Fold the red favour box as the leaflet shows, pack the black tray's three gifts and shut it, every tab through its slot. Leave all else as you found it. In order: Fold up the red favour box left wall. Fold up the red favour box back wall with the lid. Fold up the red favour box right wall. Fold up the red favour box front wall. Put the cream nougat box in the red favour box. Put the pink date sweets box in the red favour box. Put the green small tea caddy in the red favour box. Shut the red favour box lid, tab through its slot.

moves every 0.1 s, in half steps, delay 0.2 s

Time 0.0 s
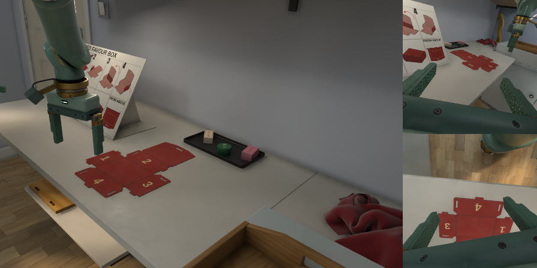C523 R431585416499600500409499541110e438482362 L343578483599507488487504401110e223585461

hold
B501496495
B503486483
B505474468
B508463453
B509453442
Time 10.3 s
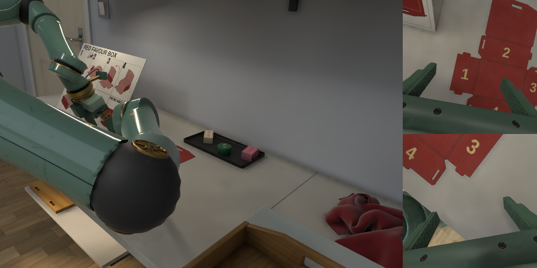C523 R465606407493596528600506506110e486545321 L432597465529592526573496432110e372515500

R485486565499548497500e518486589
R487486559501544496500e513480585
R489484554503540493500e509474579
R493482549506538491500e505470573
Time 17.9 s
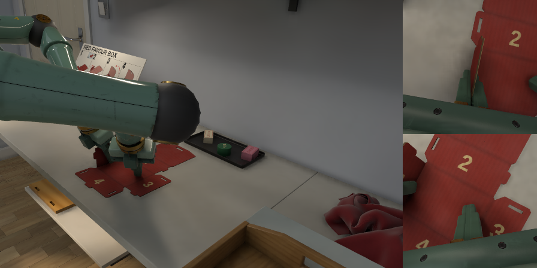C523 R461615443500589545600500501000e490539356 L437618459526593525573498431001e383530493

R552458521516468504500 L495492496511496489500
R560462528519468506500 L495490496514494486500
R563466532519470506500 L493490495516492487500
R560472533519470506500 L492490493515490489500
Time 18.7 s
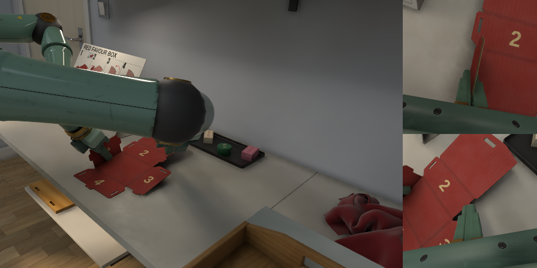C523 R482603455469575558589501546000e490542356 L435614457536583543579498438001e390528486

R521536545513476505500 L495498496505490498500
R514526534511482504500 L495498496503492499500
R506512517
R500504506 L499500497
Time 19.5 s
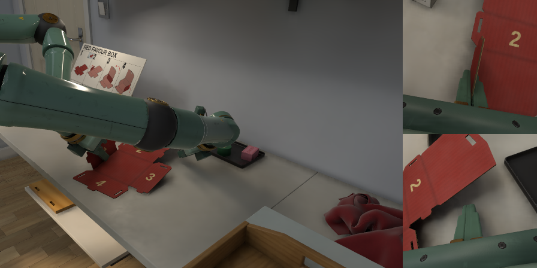C523 R489611468450564558576500565000e480552377 L433614456534580549584499445001e393528483

R469502524500496500500
R463496522500494500500 L499504502497500503500
R467486513500492500500 L501506503489500506500
R474474496500490500500 L501510503483500510500
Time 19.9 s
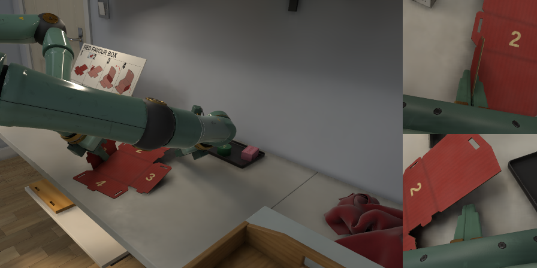C523 R484612471449564557575500567000e478553380 L433614456533581549584499445001e392528484

R476464480500488500500 L503512503477500514500
R474464462500486500500 L501512503477500514500e474508526
R474472453500484500500 L500512504483500510500
R476496454499484502500 L501508503489500506500
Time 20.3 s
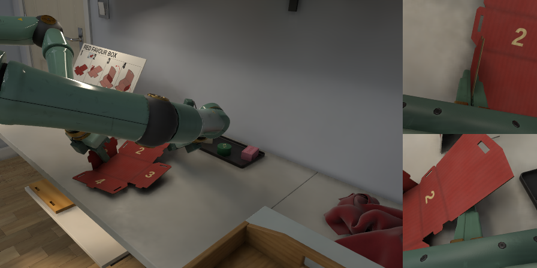C523 R479606469445564553569499572000e482549374 L434616456525590536584498446001e387530490

R476520458499486502500 L501504503494500504500
R479534466499490502500
R483532474500494500500
R485524479500496500500
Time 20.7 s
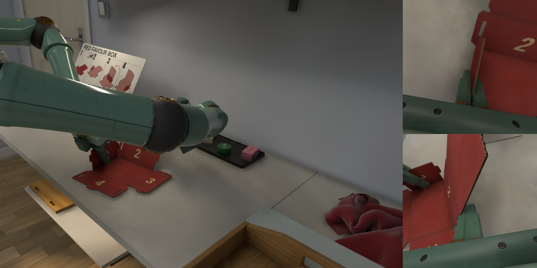C523 R473608458439564547561500580000e485550367 L434618456521593529584498446001e385531491

R487516480
R489508480
R489504480
R488502482
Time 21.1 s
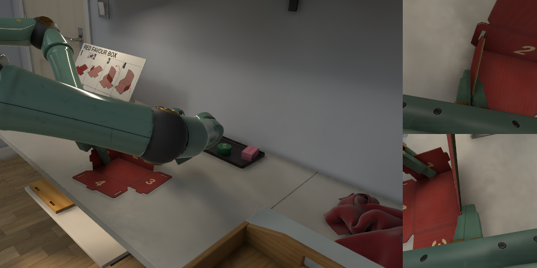C523 R471611455438564546559500580000e485552363 L434618456521593529584498445001e385531491

R490502483
R490502487
R493502495
R503502514
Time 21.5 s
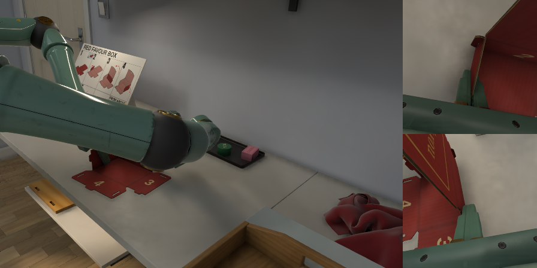C523 R469611451439564546560499580000e486552359 L434618456522593529583498444002e385531492

R512502529
R519500533
R517498528
R509498515
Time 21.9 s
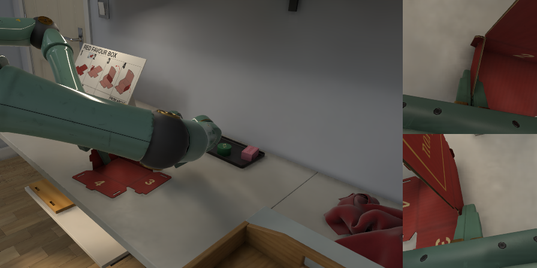C523 R471612455438564545559500581000e484552365 L434618456521593529584498445002e385531492

hold
hold
hold
R532502489499512497500 L500484500
R565504479497524497500 L499468502
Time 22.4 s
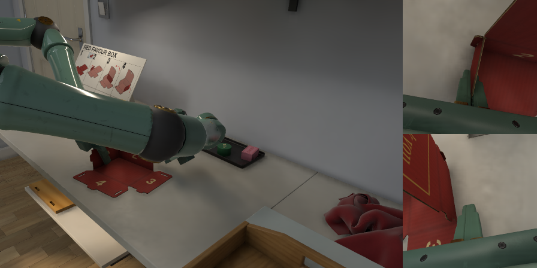C523 R473612458438564545559500581000e484552368 L434618457521593529584498446001e385531491

R577506470497530497500 L503456503
R569508467497534497500 L503454503
R538506466495536496500e515488435 L506460511
R500502463495534496500e516482422 L510470517
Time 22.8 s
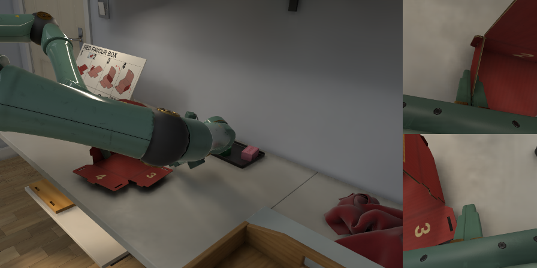C523 R486613453449566554573500568000e486552359 L434610457521593530584498446001e384525493

R474490457497530497500e515476415 L513484520500502500500
R463476453499522497500e511468420 L513494520
R464456466500512500500 L509496515
R469444485
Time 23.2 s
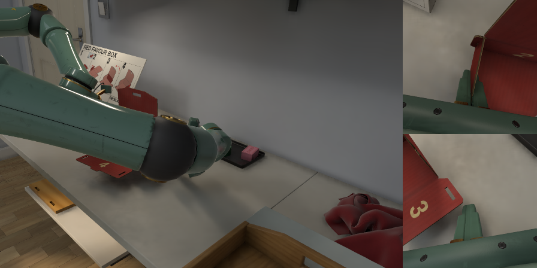C523 R485612443466570563588499548000e489547342 L437605462521593529584498445001e382523494

R473444502
R471448514
R469462518
R468472520
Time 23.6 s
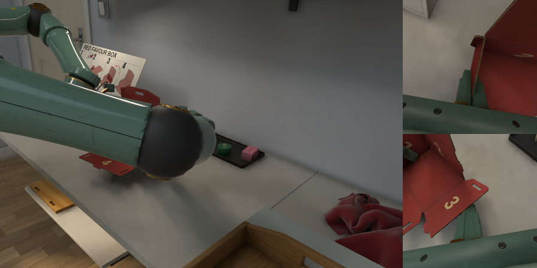C523 R480601442467569564589499546000e491539338 L438605462521593529583498445001e381522494

R471482518
R474492516
R483498510
R485498509
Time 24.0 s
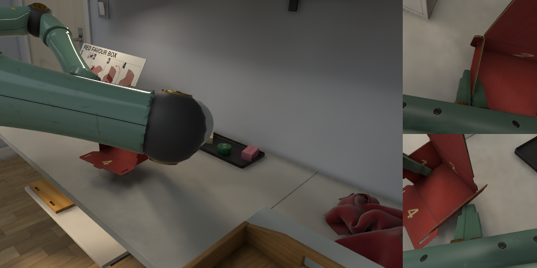C523 R473596446467570564589500546000e491537341 L438605462522593529583498445001e382522494

R490498504
R494500500
R502502484
R510502470
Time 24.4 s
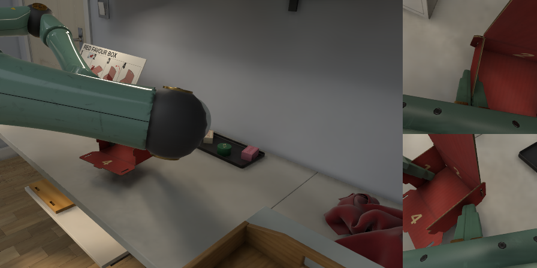C523 R471596447467570564589500546000e491537342 L437605462521593529584498445001e382522494

R513502467
R511502472
R506500485
hold
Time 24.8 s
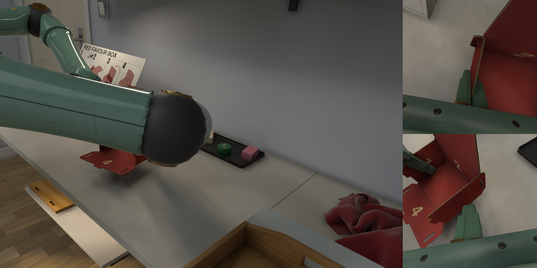C523 R473596441467569564589500546000e491537336 L438605462521593529583498445001e382522494

hold
R486512471500504500500
R472526441498506499500
R462534424498506499500e490494440
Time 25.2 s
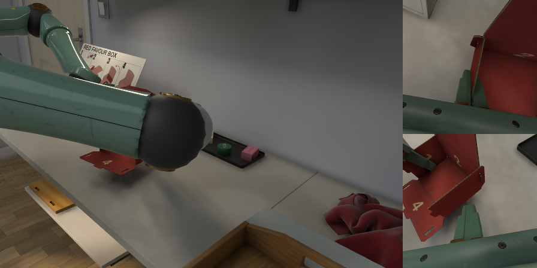C523 R473596440467569564589500546000e490537333 L438605462521593529584498445001e382522494

R453540419498508499500
R444548426498510499500
R434554443498510499500
R424546480500510500500
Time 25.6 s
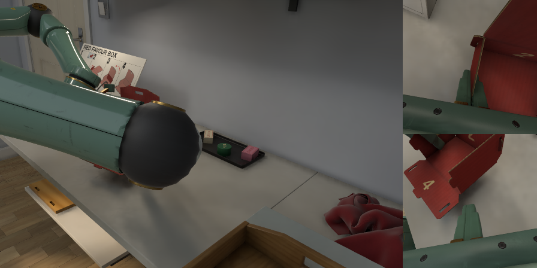C523 R463607421473571565592500539000e487538320 L438605462521593529584498445001e382523494

R417530518500508500500
R427506548
R444486559500502500500
R468466552
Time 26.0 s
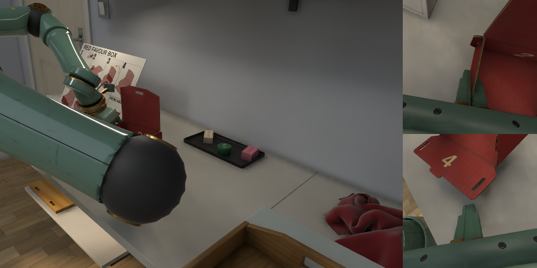C523 R448614421476571566594500534000e486549324 L438605462521593529584498445001e382523494

R490452541
R498446536
R500448537e514474536
R499456534e512476535 L499500497
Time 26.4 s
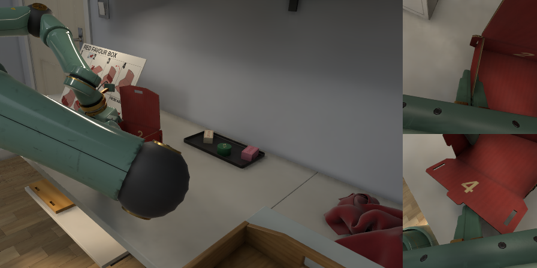C523 R442604433477571567594500533000e488550333 L438605463521593529584498446002e382523494

R498464532e509482532
R500474526
R504482523
R505488519
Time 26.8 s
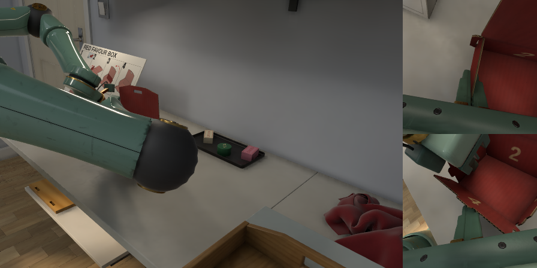C523 R442597439476571566594500534000e489546340 L438605462522593529584498445001e381523494

R508496516502500501500
R510498517
R509498515
R506498511
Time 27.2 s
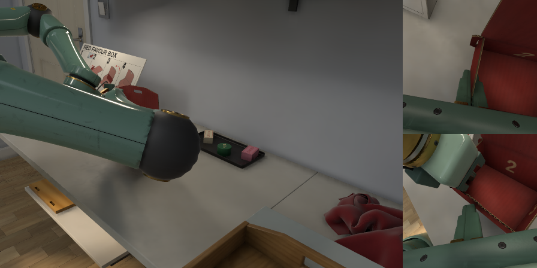C523 R443596443476571566594500534000e490545343 L438605463521593529584498446001e381523494

R503498503
R496494483
R491490464
R494488457
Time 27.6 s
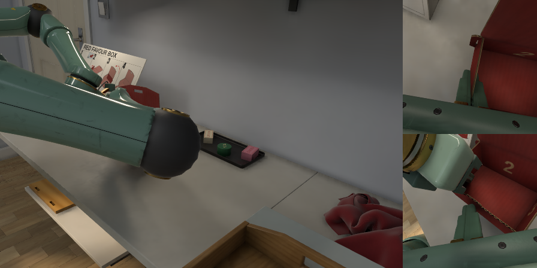C523 R444595443476571566594500534000e490545342 L438605463521593529584498446002e382523494

R499488461
R501492477
hold
hold
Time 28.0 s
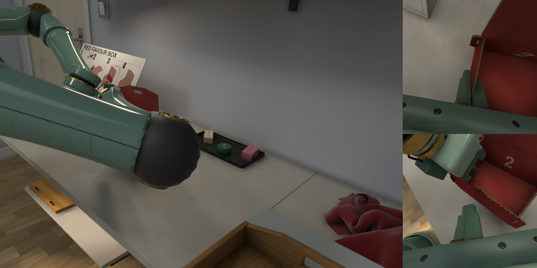C523 R443593435476570567594500534000e489544334 L438605462521593529584498445001e382523494

hold
R531498508494504498500 L515508521502496501500
R565496520490510498500e508472512 L531518545501490503500
R590496528488514497500e508466518 L542526562501486503500
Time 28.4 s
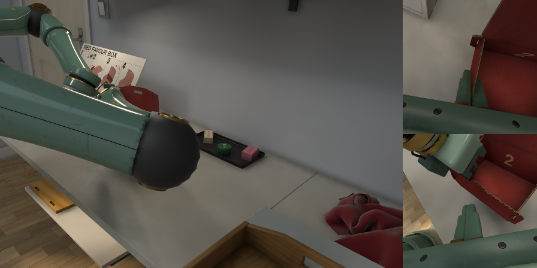C523 R446593435478572566595500533000e490543335 L439606464521593530584499446001e382523494

R599496531484516496500 L546528568501484503500
R602494530484516496500 L544526563501486503500
R605494529484518496500 L536526551502490501500
R605494527486520497500 L522524531503494499500
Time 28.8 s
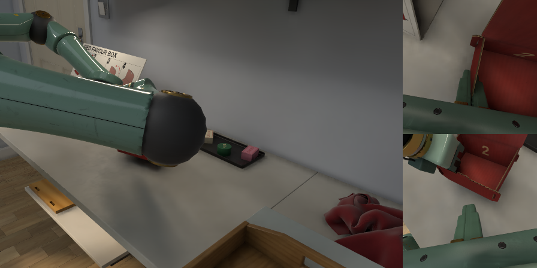C523 R467592442486579560598501522000e491536340 L449612478514594532590501456001e384529492

R607494524488522497540 L508522512
R607498517491526496540 L501514503
R609500514493530497539 L500506500500500500519
R611502508496532499500
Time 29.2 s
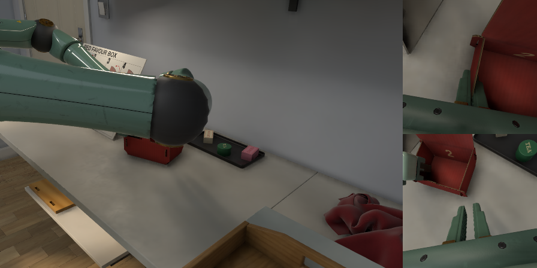C523 R494592448498585553600501502051e492534346 L452617482514593534591502458007e386533490

R610504505498534499500
R611506504496536499500
R609508503496536499500 L500492500
R598522503499532497500 L500464500
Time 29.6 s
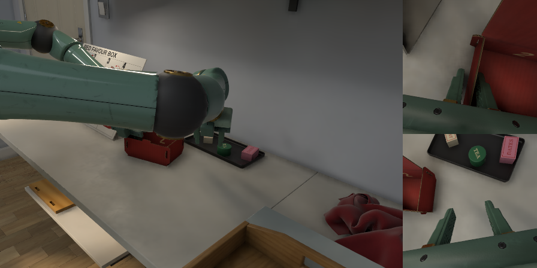C523 R515592450509586550598501480051e491534353 L452618482513593534591502458020e386533490

R585540502499528497500 L499434497
R550550499499518497500 L496418490500508500500
R516552498 L491424479500516500500
R501534498 L487452467501526498500
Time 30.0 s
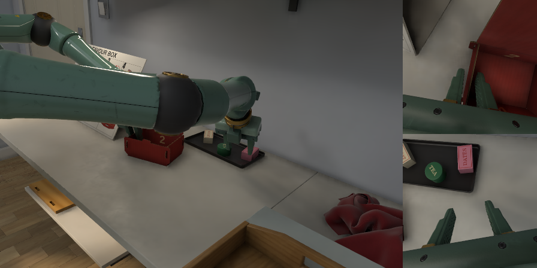C523 R533601450519587546592501461051e489538362 L452603481515593533589502454020e384525492

L484482459501534498503
L483498457500538500500
L483500457500538500504
L485498457500536500500
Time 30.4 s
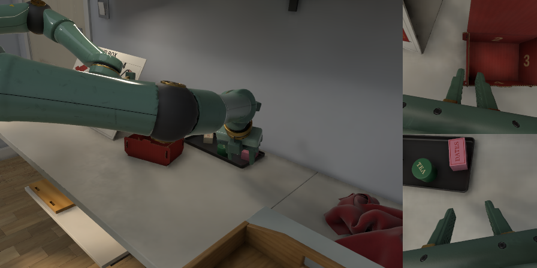C523 R533604450519587546592500461051e488541363 L449599473523593529577501436023e381520495

L486498460500534500500
L491498475500522500500
L496500490
hold
